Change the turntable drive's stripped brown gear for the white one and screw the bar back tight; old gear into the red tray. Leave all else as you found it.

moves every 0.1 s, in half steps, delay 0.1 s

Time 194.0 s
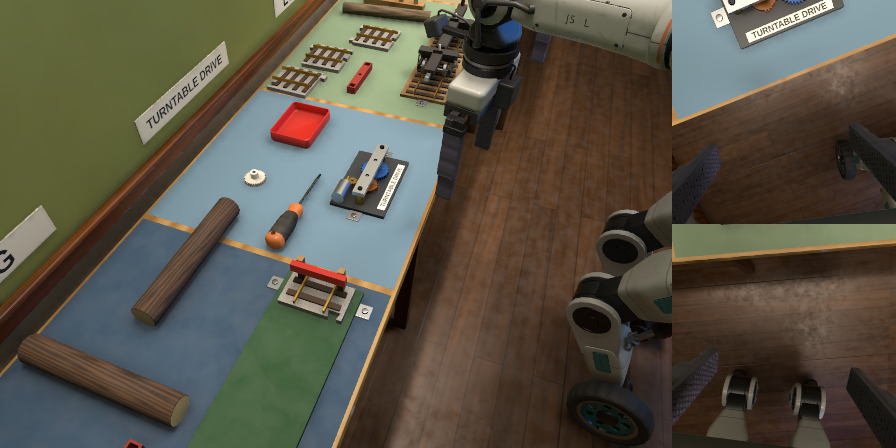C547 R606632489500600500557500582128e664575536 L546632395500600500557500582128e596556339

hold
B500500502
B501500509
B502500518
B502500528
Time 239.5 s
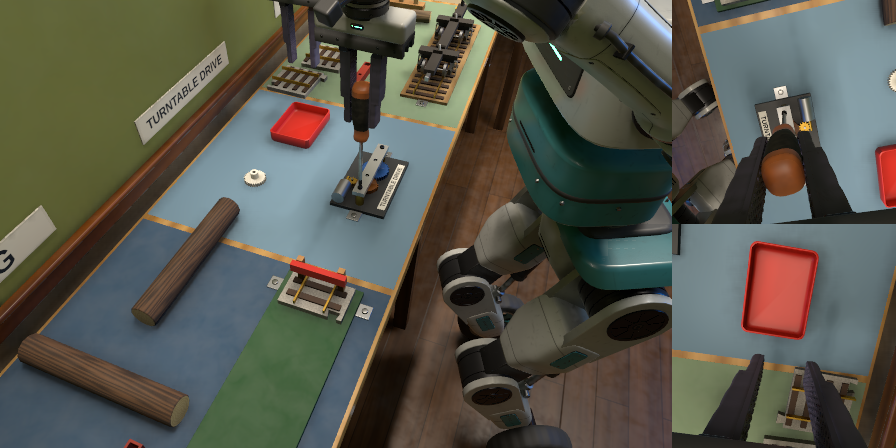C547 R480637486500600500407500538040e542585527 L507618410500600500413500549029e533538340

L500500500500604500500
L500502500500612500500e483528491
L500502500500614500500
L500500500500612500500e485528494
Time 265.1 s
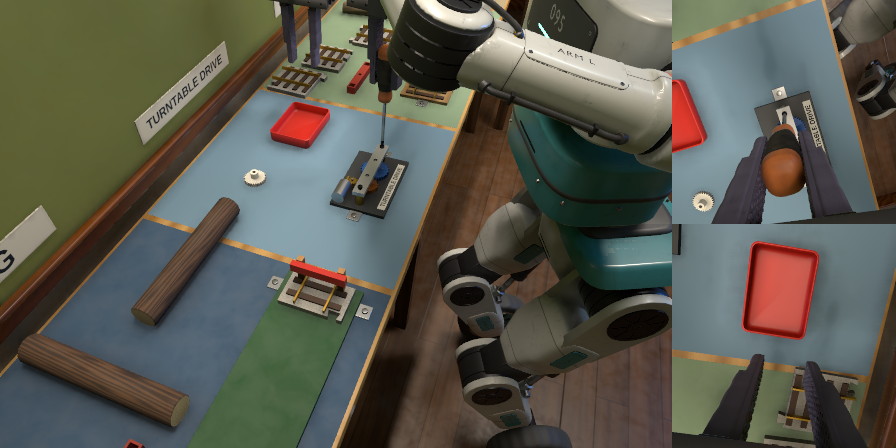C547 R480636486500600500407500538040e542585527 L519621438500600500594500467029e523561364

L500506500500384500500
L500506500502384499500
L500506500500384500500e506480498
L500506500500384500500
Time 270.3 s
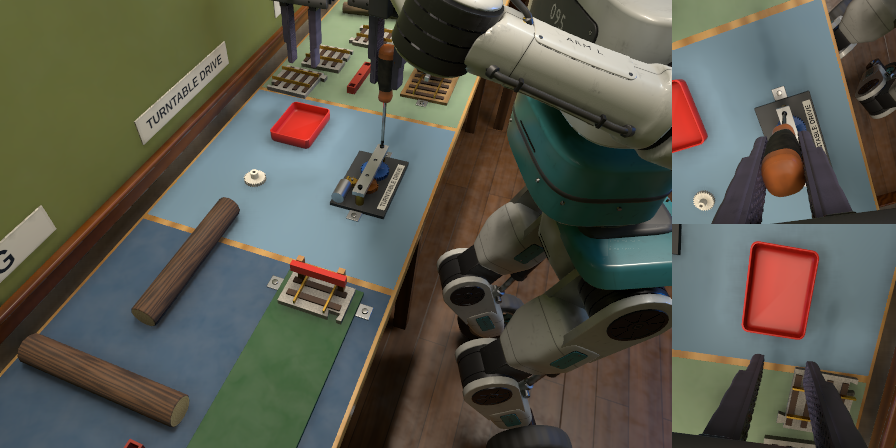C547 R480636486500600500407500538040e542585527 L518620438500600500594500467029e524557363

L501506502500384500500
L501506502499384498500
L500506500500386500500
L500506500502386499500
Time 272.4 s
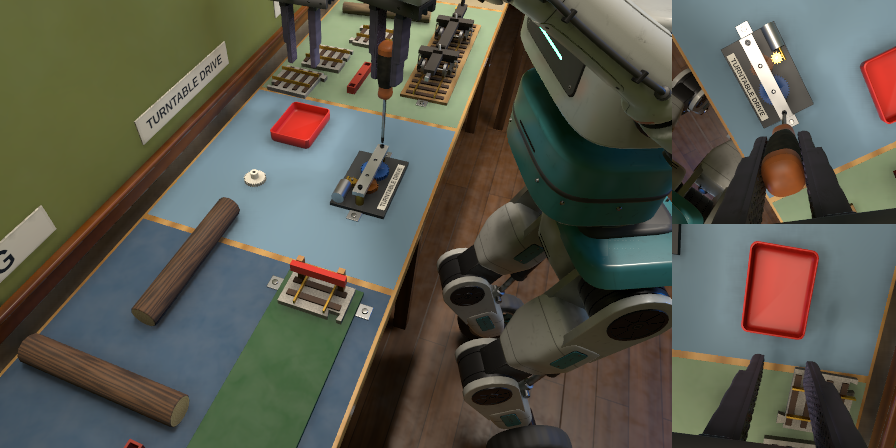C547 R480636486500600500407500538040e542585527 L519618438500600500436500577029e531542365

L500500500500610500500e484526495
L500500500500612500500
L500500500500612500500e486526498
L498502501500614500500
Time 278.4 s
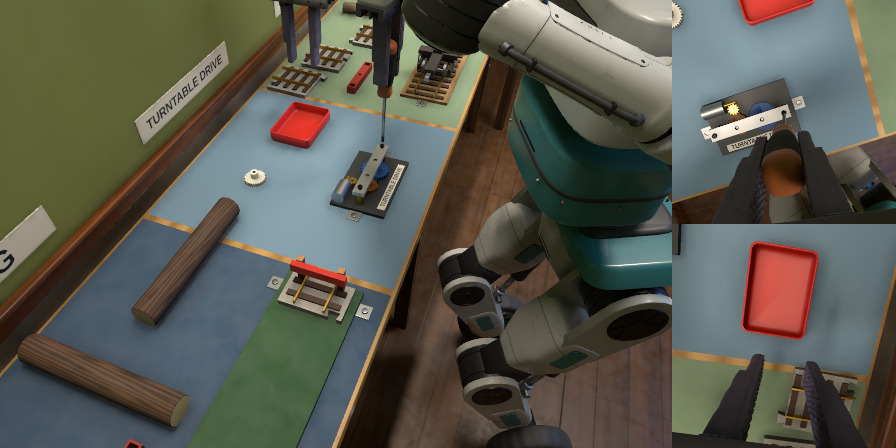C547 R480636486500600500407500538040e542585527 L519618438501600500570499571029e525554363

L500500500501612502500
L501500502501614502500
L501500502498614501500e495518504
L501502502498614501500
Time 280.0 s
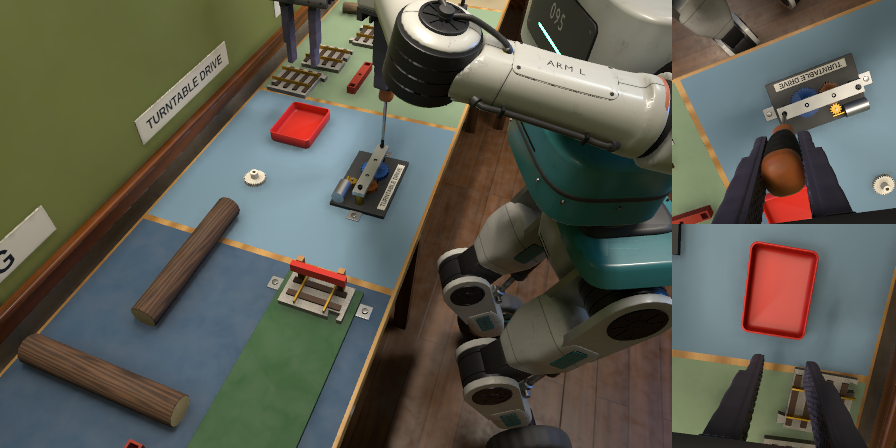C547 R480636486500600500407500538040e542584527 L519620438500600500448500414029e522567365

L500506500500390500500
L500506500502386499500
L498506501502384499500e502486496
L498506501500384500500
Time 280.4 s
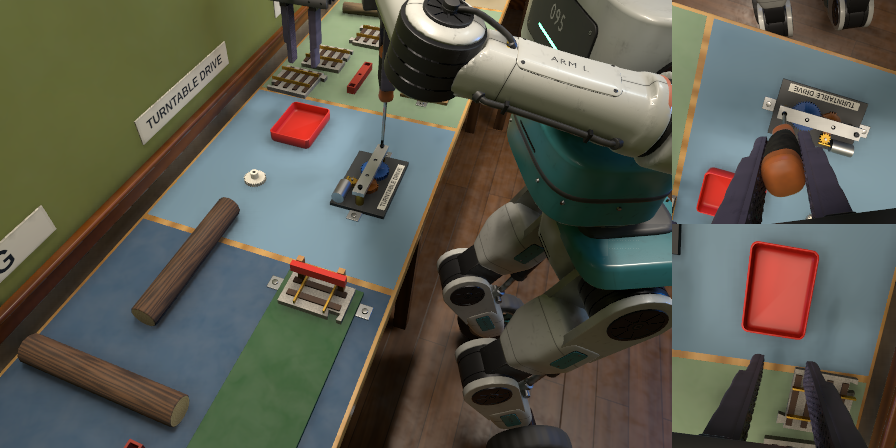C547 R480636486500600500407500538040e542585527 L519620438500600500526500403029e522564364

L498506501499384498500
L500506500500384500500e503486498
L500506500500384500500
L500506500500384500500e505484496
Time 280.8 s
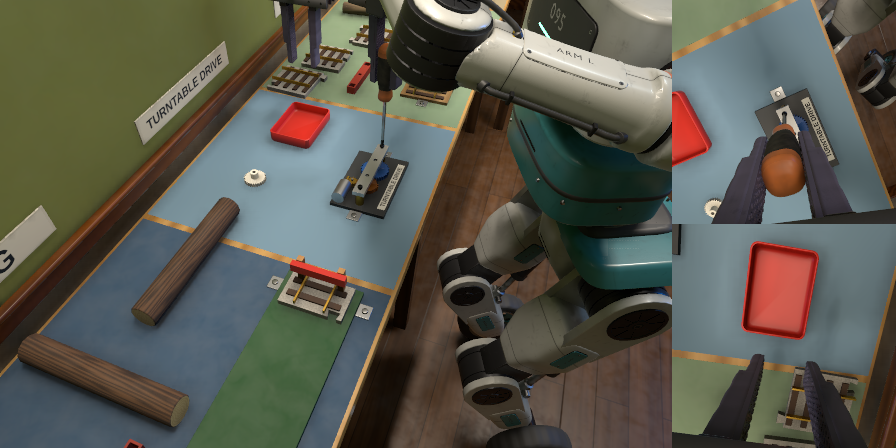C547 R480636486500600500407500538040e542584527 L519620438500600500590500457029e523560364

L500506500500386500500
L500506500502386499500e504484499
L500506500502384499500
L500506500502384499500e507478500
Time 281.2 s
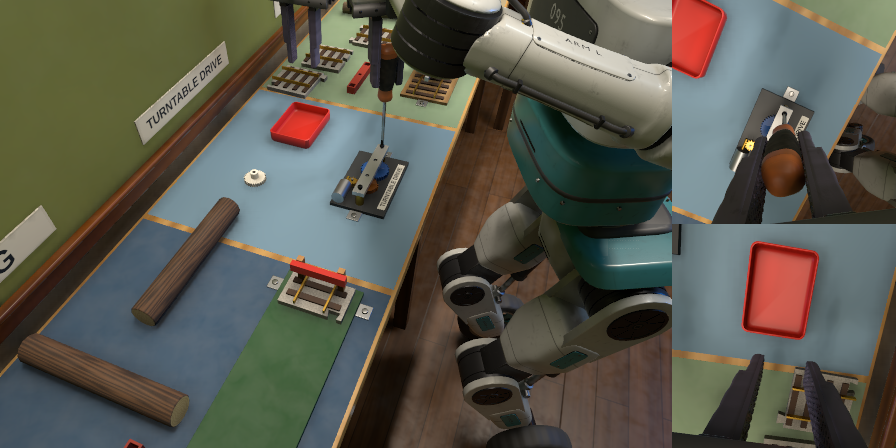C547 R480636486500600500407500538040e542585527 L518620438500600500592500540029e524557363

L500506500500384500500
L501506502500384500500
L500506500500386500500e508480501
L500506500502386499500
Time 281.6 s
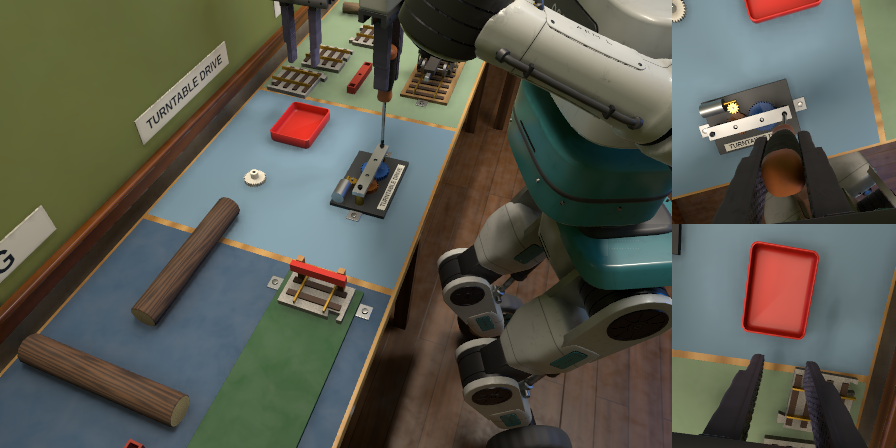C547 R480636486500600500407500538040e542585527 L519620438500600500530500595029e526552364

L500506500502384499500e511476502
L501506502500384500500
L501506502500384500500
L501506502500392500500e514474505
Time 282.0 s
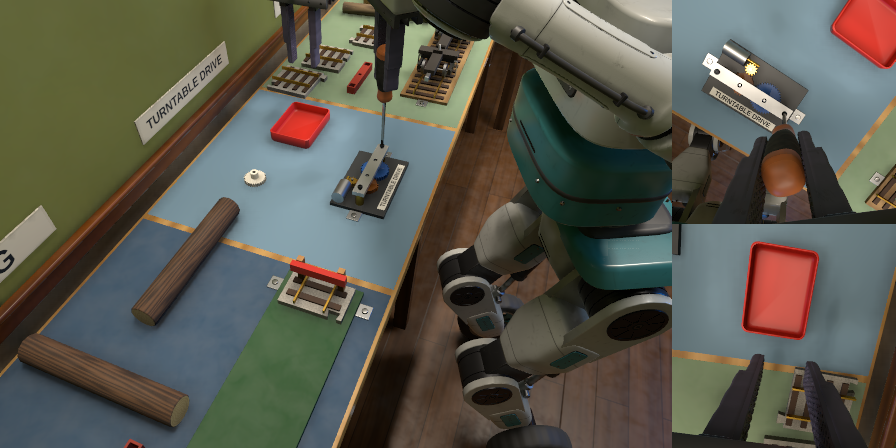C547 R480636486500600500407500538040e542585527 L519620438500600500448500585029e529547364

L501506502500432500500
hold
L500506500
L500506500502498499500
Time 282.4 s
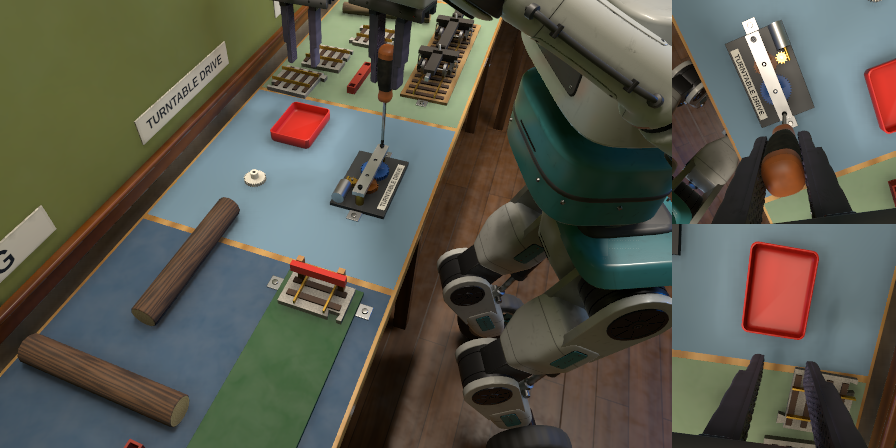C547 R480636486500600500407500538040e542584527 L519620438500600500418500558029e530544365

L500504500
L500494500500502500500
L500486500500512500500
L500486500500548500500
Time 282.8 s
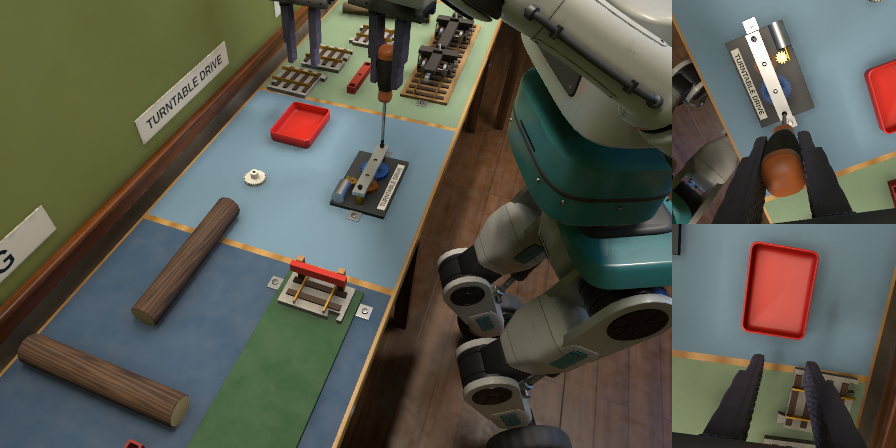C547 R480637486500600500407500538040e542584527 L519619438500600500420500559029e530544364

L500494500500586500500e490516497
L498498501500604500500
L498500501500610500500
L500500500500612500500e489524498
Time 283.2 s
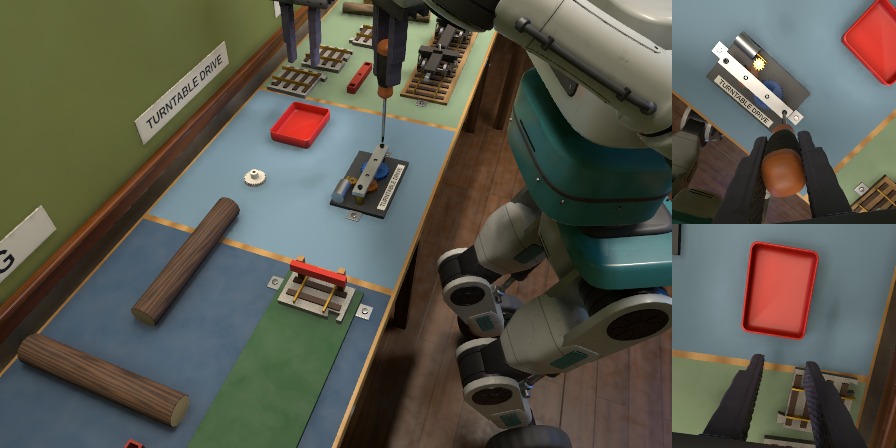C547 R480636486500600500407500538040e542584527 L519618438500600500471500596029e527549364

L500500500500614500500
L500500500500614500500
L498500501500612500500e493518500
L498500501500612500500
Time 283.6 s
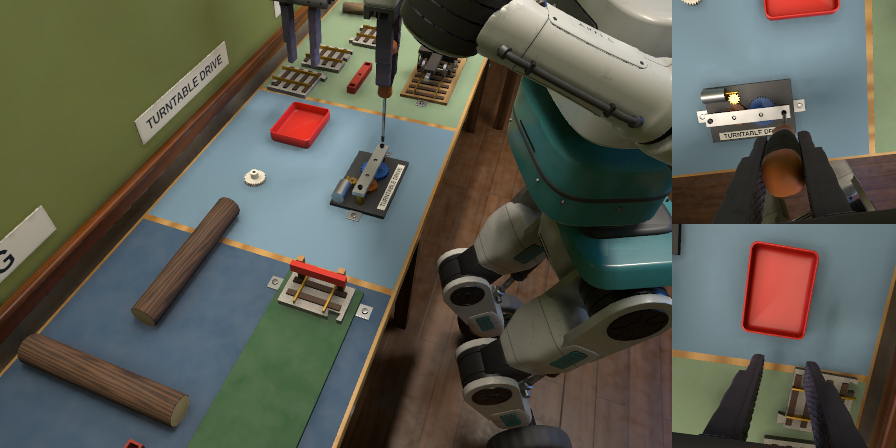C547 R480636486500600500407500538040e542585527 L518618438501600500553499585029e525554363

L501500502500614500500
L501502502501614502500e493518500
L500502500501614502500
L500500500501614502500
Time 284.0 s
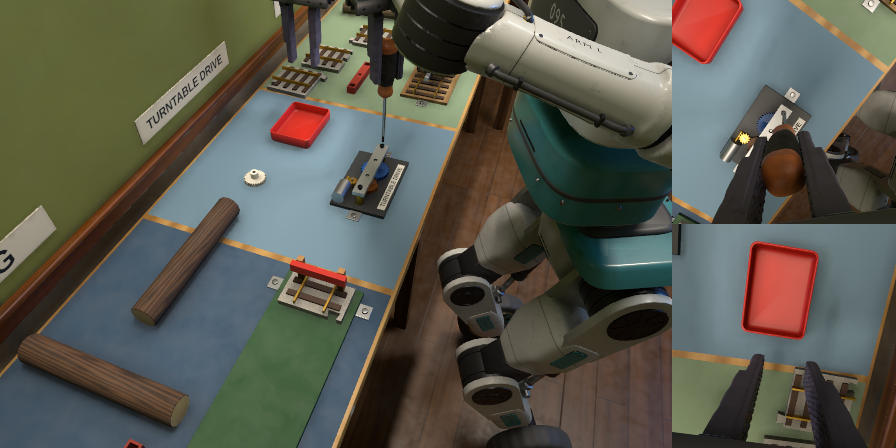C547 R480636486500600500407500538040e542584527 L518618438500600500599500515029e524558364

L500500500498612501500e497516502
L501500502498612501500
L501500502500614500500e498510504
L502500499500614500500
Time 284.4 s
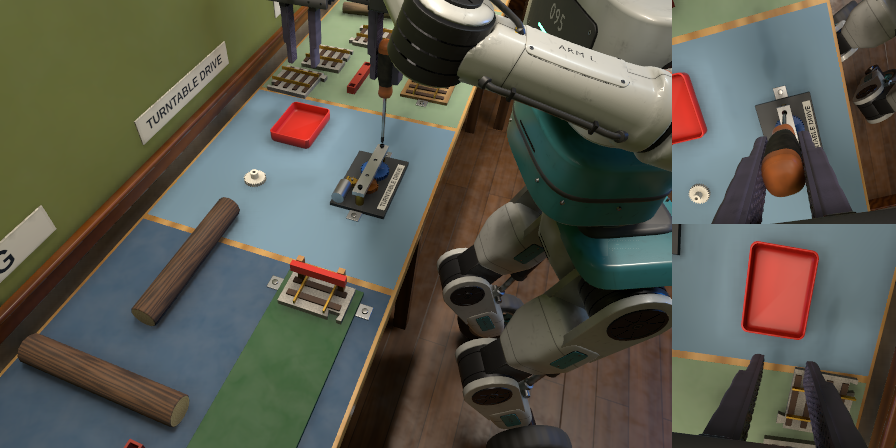C547 R480637486500600500407500538040e542585527 L519618439500600500576500435029e523562364

L502500499500612500500
L500500500500612500500
L500500500500614500500e498508501
L500500500500614500500
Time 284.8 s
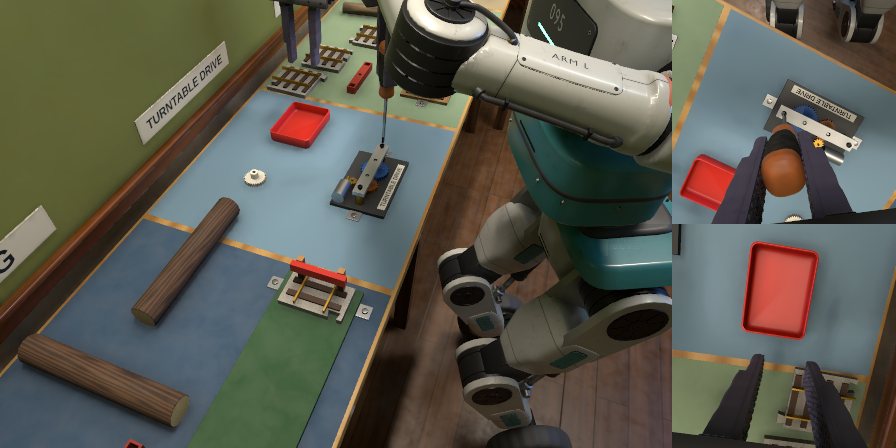C547 R480636486500600500407500538040e542585527 L519618439500600500501500400029e522565365

L502502499501606502500e501492494
L500510500502566499500
L500516500500514500500e500494497
L500512500500454500500e500494497
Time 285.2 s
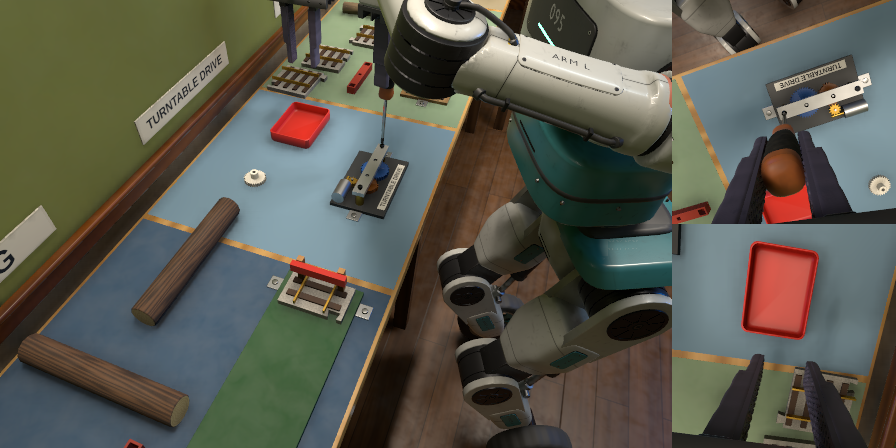C547 R480636486500600500407500538040e542585527 L519620438500600500444500417029e522564364

L500506500500406500500e502490496
L498506501500386500500
L498506501500382500500e504486499
L500506500500380500500
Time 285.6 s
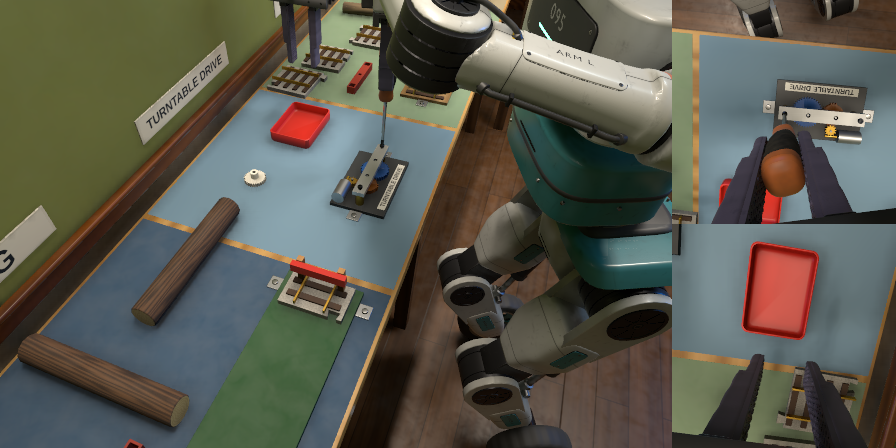C547 R480637486500600500407500538040e542585527 L519620439500600500507500400029e523561364

L500506500500380500500e504484499
L500506500500380500500
L500506500502380499500e505482496
L500506500500380497500
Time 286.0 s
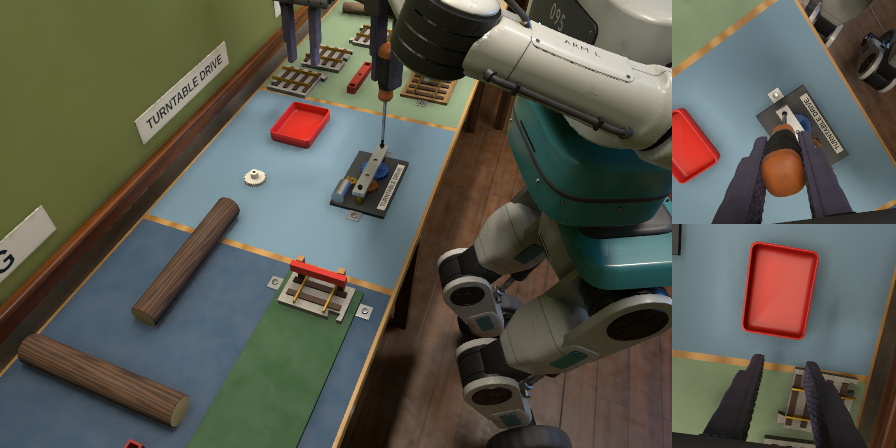C547 R480636486500600500407500538040e542585527 L519620438500600500582500443029e524557363

L500506500500380497500
L501506502500380500500
L501506502500380500500
L500506500500382500500
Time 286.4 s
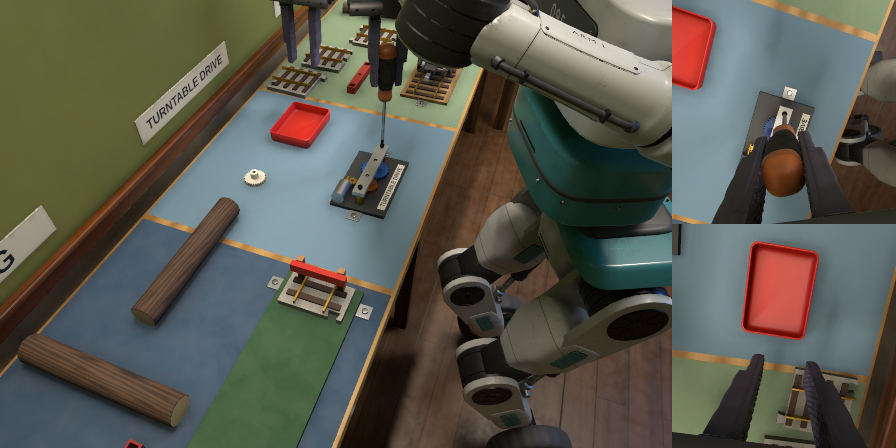C547 R480636486500600500407500538040e542585527 L518620438500600500596500528029e525554364

L500506500502380499500e508480497
L500506500502380499500
L501506502500380500500e512474503
L501506502500380500500
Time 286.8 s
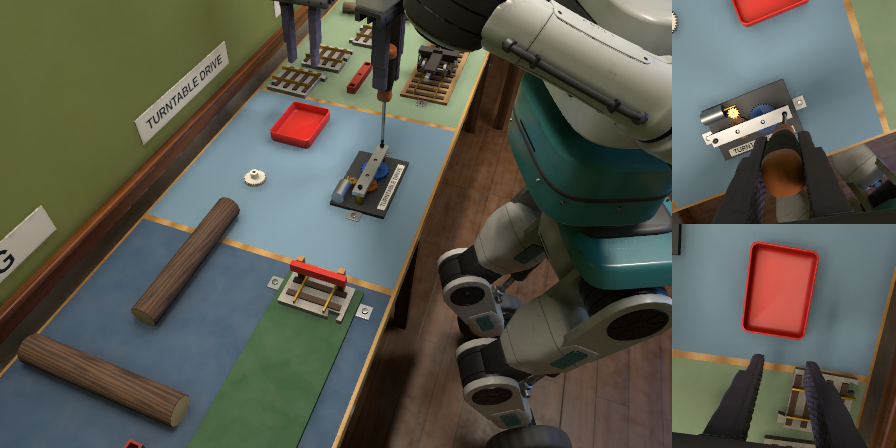C547 R480636486500600500407500538040e542584527 L518620438500600500539500592029e527549364

L502506499500380500500e515474503
L502506499502380499500
L500506500500382500500e518470507
L501506502500382500500
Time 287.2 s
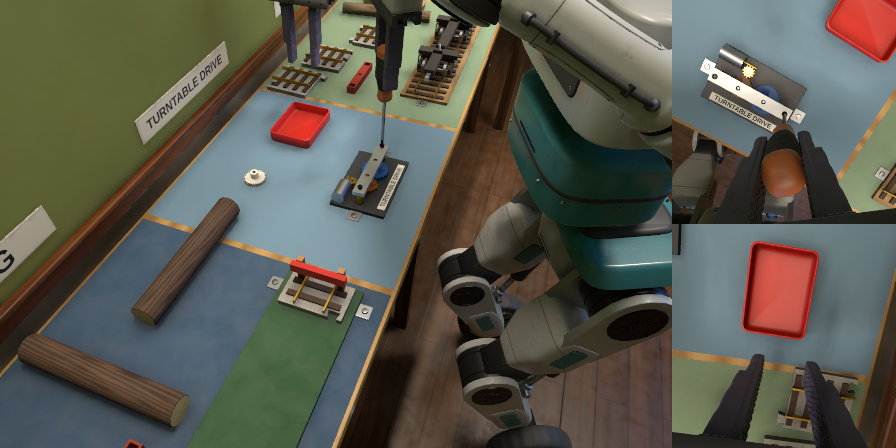C547 R480636486500600500407500538040e542585527 L519620438500600500452500588029e531543365

L501506502500388500500
L501506502500428500500e515482506
hold
hold
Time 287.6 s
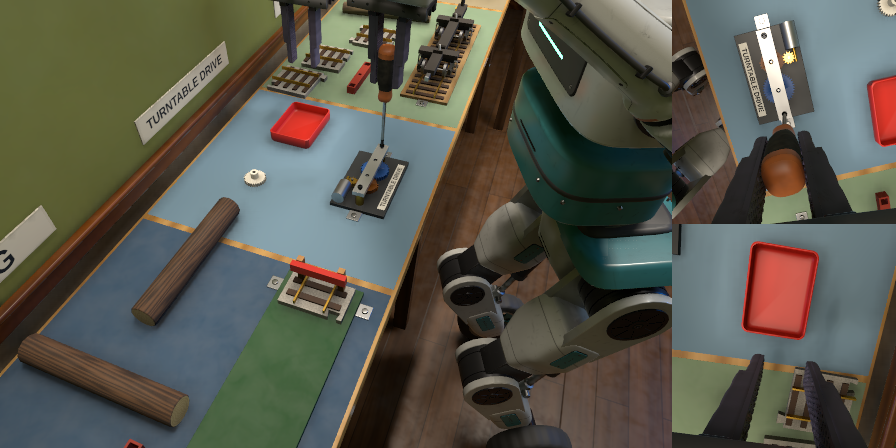C547 R480637486500600500407500538040e542585527 L519620438500600500409500542029e534539366

L500506500
L500502500
L499480496500498500500
R502500496 L493456488
R513502475 L475452461500494500500
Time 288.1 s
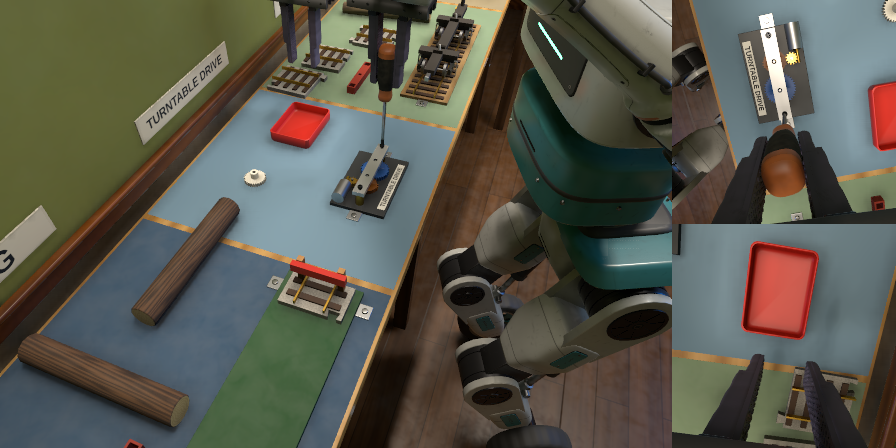C547 R480637486500600500407500538040e542585527 L518617438500600500409500542029e535537365

R525506451 L456464433502490499500
R537512429 L447478417502490499500e496492432
R544512416 L445488414500490500500e499494436
R549512412 L446490416498490501500
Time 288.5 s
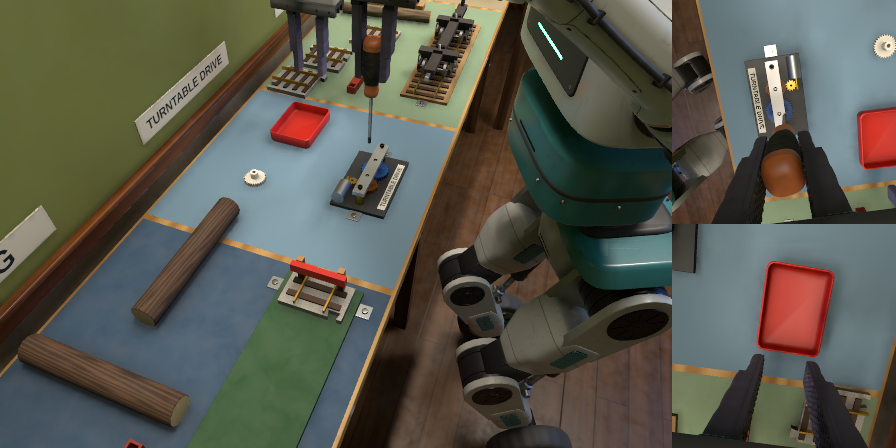C547 R486638474500600500407500538040e539586524 L509610423501600501407500536029e534535350

R549512410 L445490414498490501500
R549514410e471502469 L445492414497490500500
R548512411e468502461 L445492414498488501500e502506450
R548510411 L446490416500488500500e504502452
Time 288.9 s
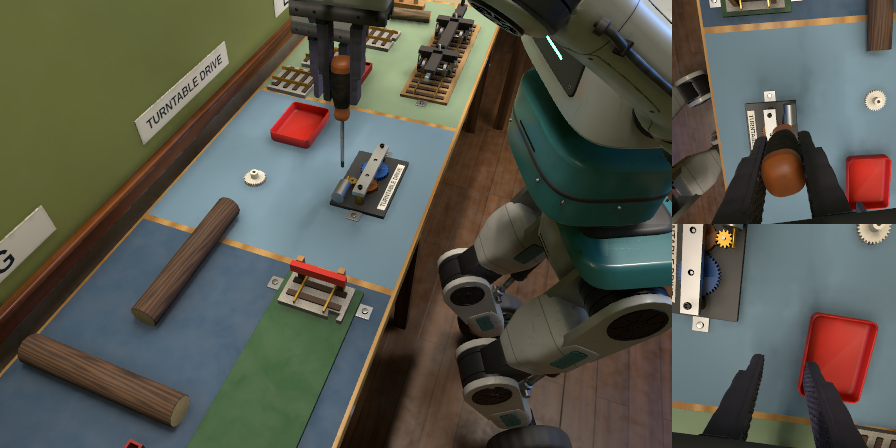C547 R497641454499600500407499538040e533587517 L496609404501600500404500528029e534537338

R548512411 L446488416500490500500
R548514411 L446492416500490500500
R547512414 L447492417498490501500
R541510426 L454492427498490501500
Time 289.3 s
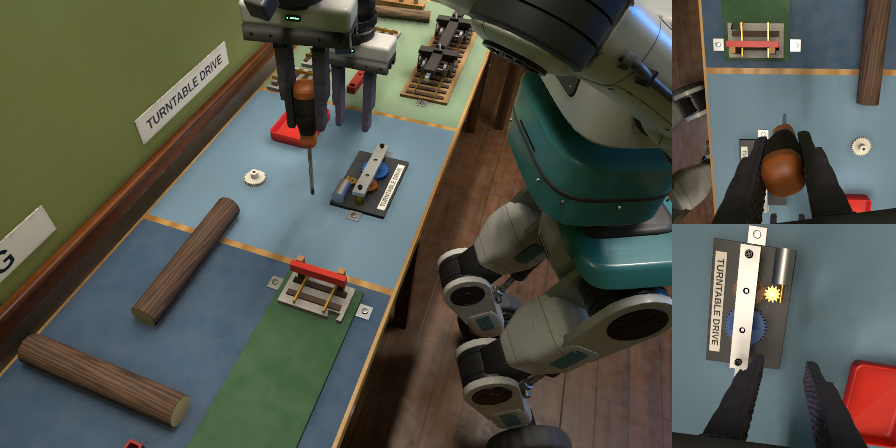C547 R507643434500600500407500538040e525589504 L484606386501600501402500520029e534540328

R532508440 L463492445498492501500
R517504467 L480496470
R506502491
L500500500
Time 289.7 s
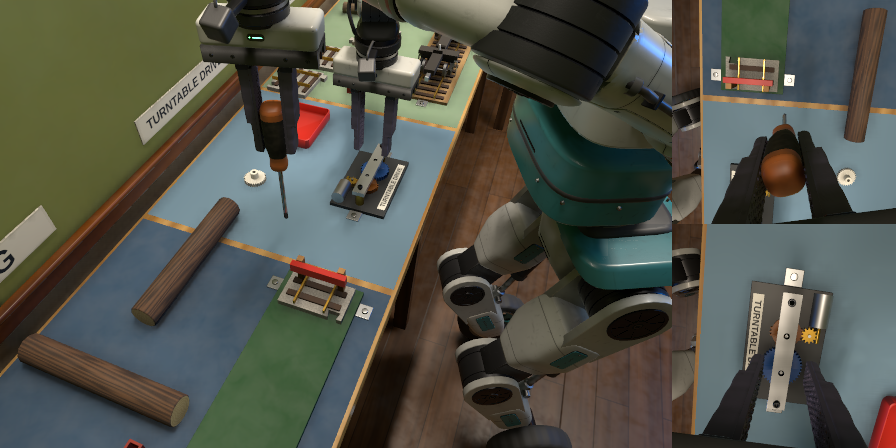C547 R513645424500600500407500538040e522590497 L478605376500600500401500516029e534541326

hold
R500502500
R500518500
R498536501 L500498500
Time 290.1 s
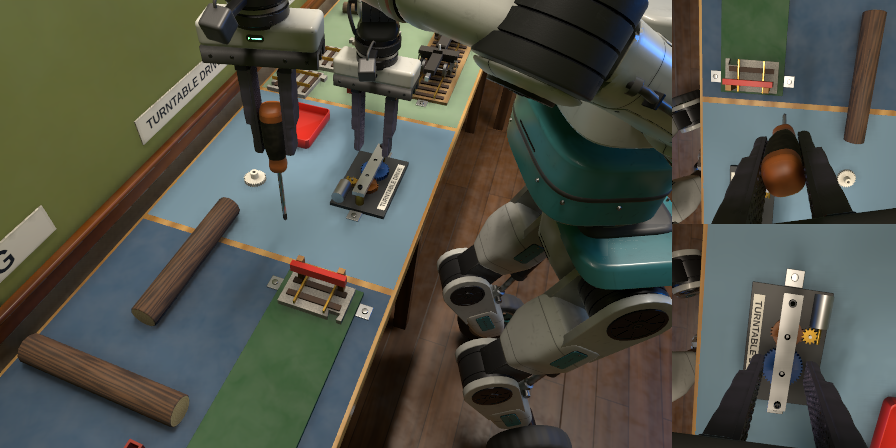C547 R513646424500600500407500538040e522591498 L478605376500600500401500516029e534541326

R497544500500498500500
R499542498
R500534500
R500526500
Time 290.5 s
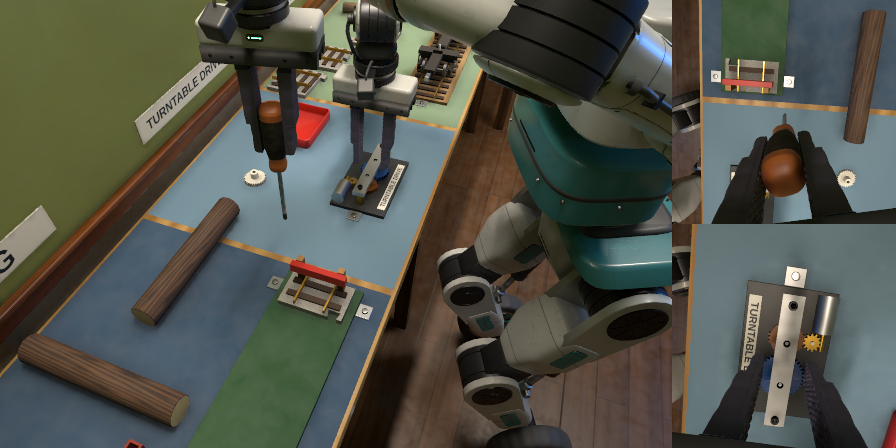C547 R513654424500600500407500537040e523596498 L478605376500600500401500516029e534541326

hold
R500504500
hold
R500500500500500500460
hold
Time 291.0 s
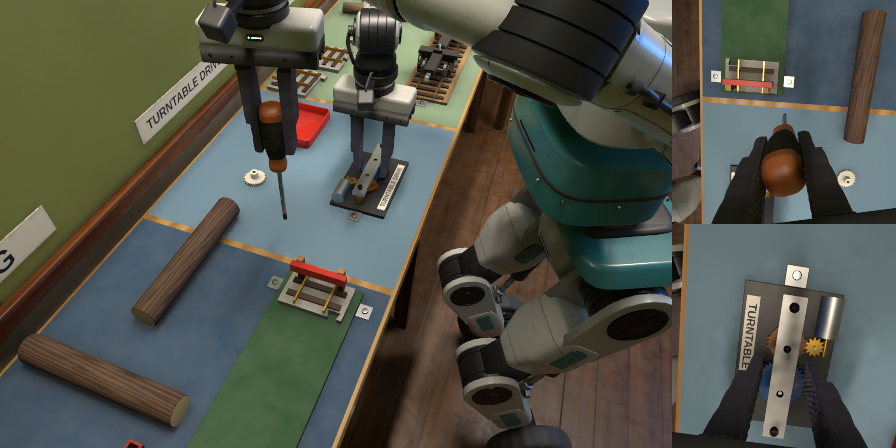C547 R513657424500600500407500537040e523597498 L478605376500600500401500516029e534541326

hold
hold
hold
hold
R500498500
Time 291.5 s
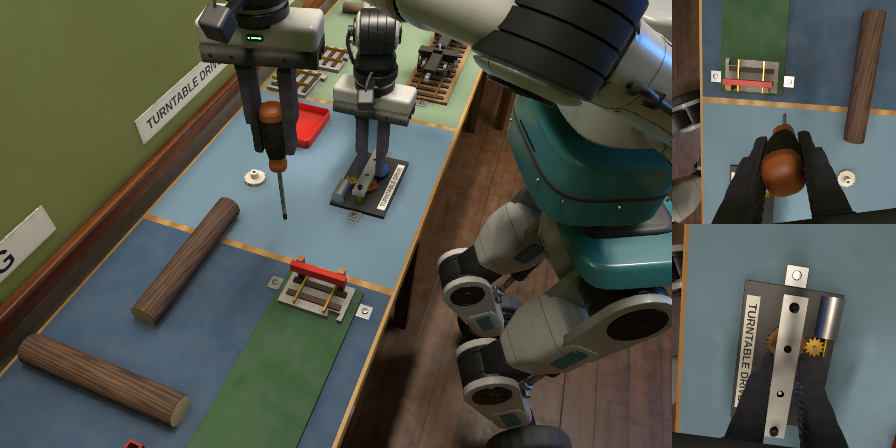C547 R513657424500600500407500537021e523597498 L478605376500600500401500516029e534541326

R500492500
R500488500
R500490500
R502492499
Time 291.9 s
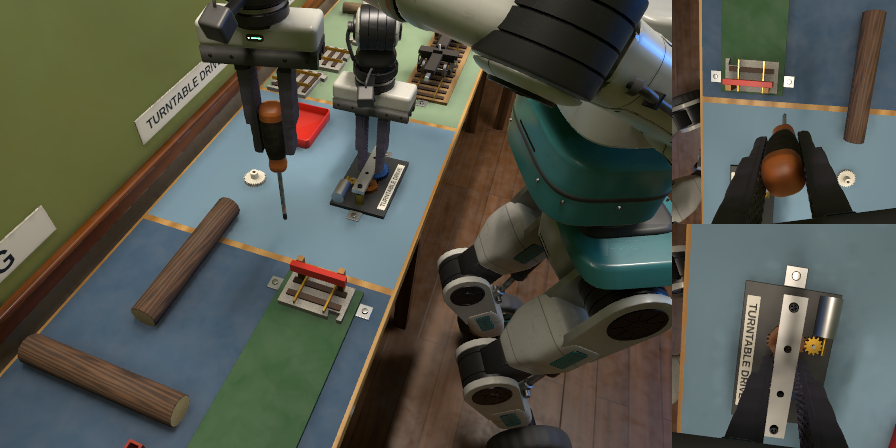C547 R513655424500600500407500537021e523596498 L478605376500600500401500516029e534541326

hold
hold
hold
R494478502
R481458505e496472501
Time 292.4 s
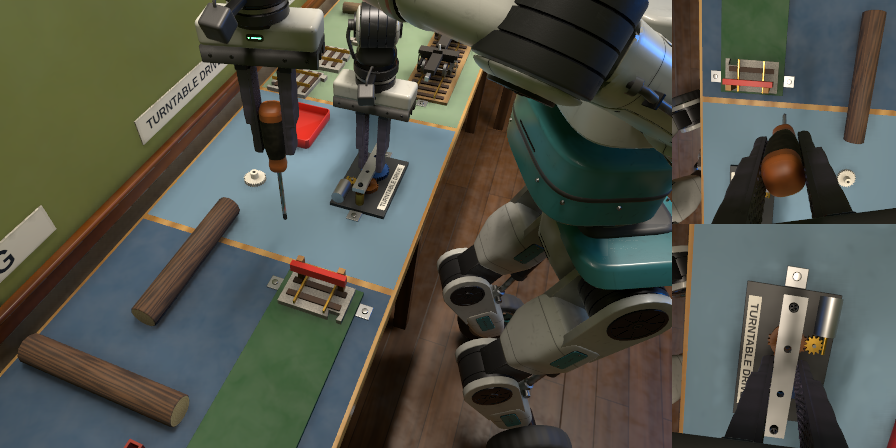C547 R513654424500600500407500537021e523595498 L478605376500600500401500516029e534541326

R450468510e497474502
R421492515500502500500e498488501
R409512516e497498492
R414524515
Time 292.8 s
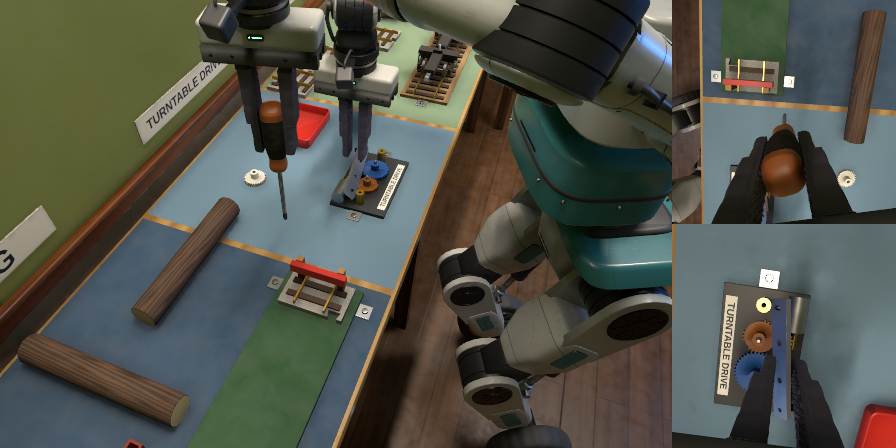C547 R500649426500600500407500538000e522591497 L478605376500600500401500516029e534541326

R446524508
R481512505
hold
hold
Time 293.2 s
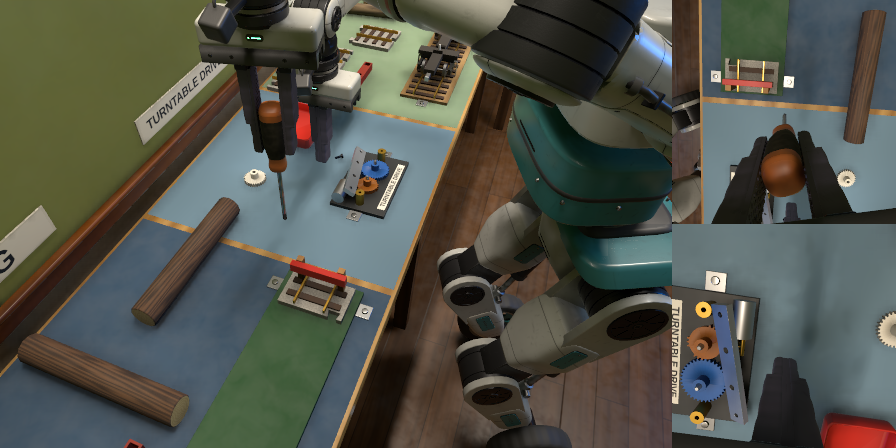C547 R491653428500600500407500538000e521592496 L478605376500600500401500516029e534541326

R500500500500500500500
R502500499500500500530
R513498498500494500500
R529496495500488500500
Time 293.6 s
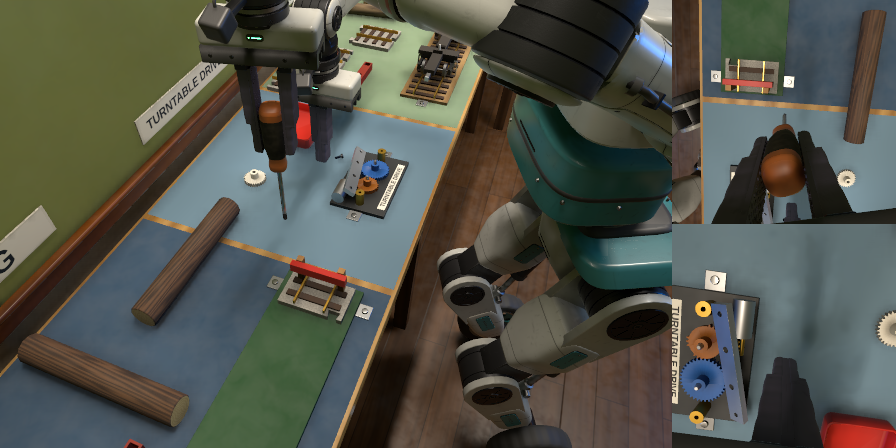C547 R491653428500600500407500537000e522592497 L478605376500600500401500516029e534541326

R544494492500482500500
R554492489500478500500
R553492490500480500500
R541494494500486500500
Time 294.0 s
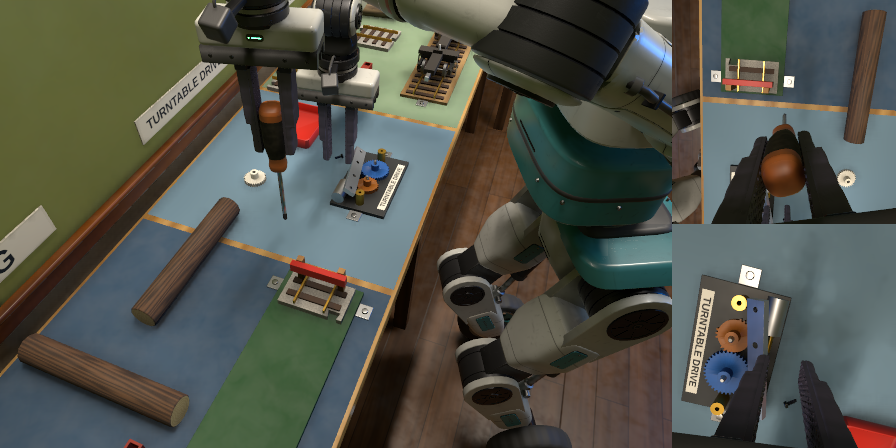C547 R501651426500600500403500524030e522592498 L478605376500600500401500516029e534541326

R522496496500492500500
hold
hold
R500500500
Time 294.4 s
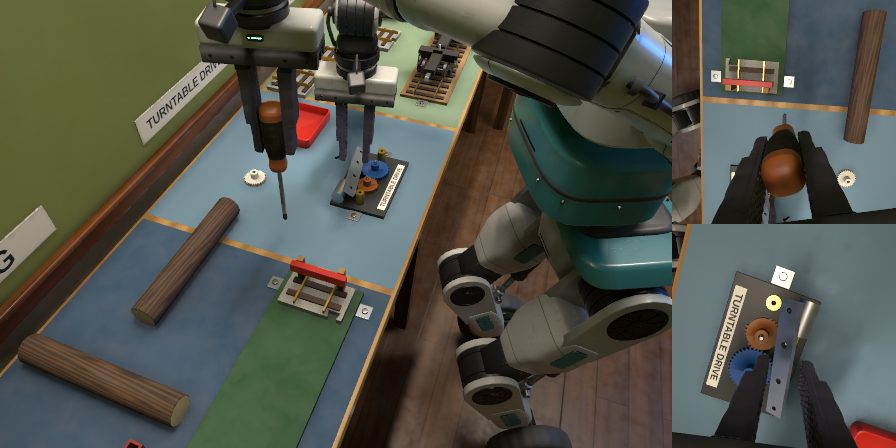C547 R505651425499600500402500519030e522592498 L478605376500600500401500516029e534541326

R500502500500500500497
R500520500500500500497
R500542500
R501542502
R501530502
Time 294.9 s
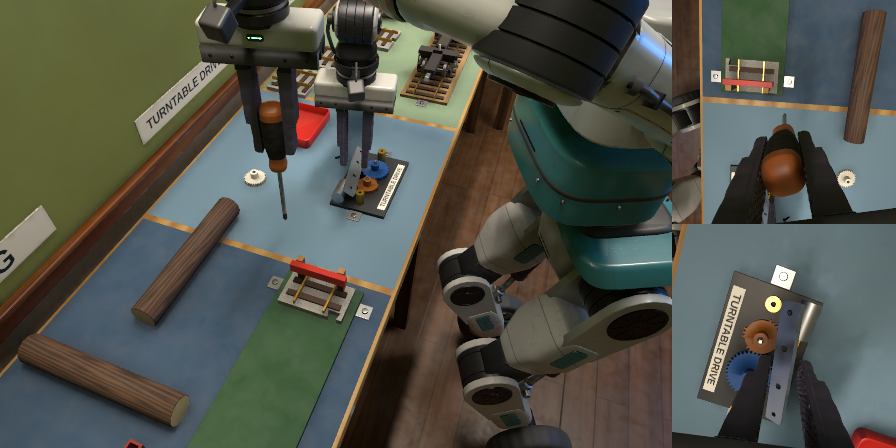C547 R505656425500600500402500519027e523596498 L478605376500600500401500516029e534541326

R500520500500500500500
R500516500
hold
R500502500
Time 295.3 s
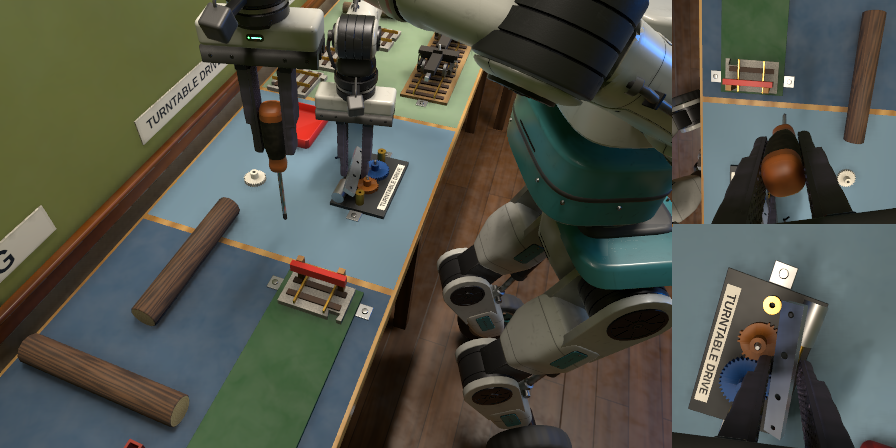C547 R505661425500600500402500519027e523597498 L478605376500600500401500516029e534541326

R500500500500500500473
hold
hold
hold
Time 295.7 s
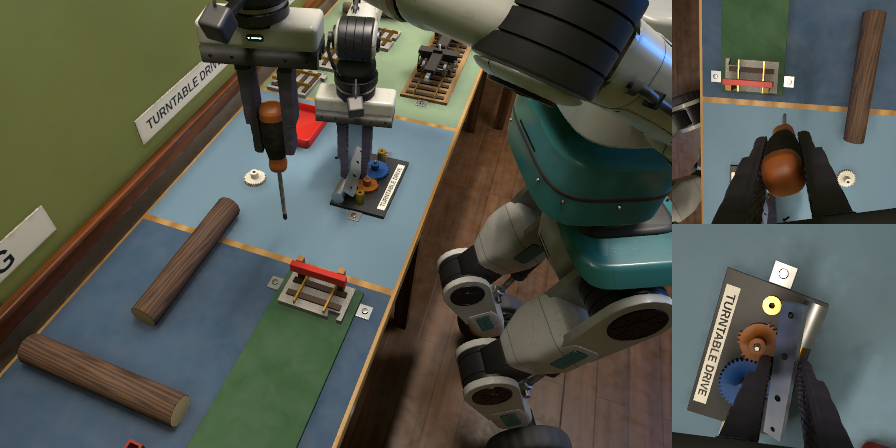C547 R505660425500600500402500519022e523597498 L478605376500600500401500516029e534541326

hold
hold
R500498500505500496500
R500494500511500494500
